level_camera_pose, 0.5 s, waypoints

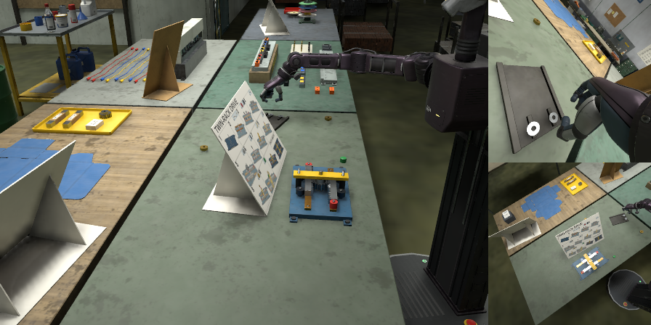R 103 670 1828, -3 100 -1, -99 -3 -13, 19, tips 13 18 90, 14 61 91, 5 37 62, -8 34 55, -18 33 50. Base. Camera 739, -1 46 89, 100 2 0
R526667707497600499401497487019t500500500i500500500m500500500r500500500l500500500 B500500500

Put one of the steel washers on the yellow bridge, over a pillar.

R525677707497600500401497487019m500500501
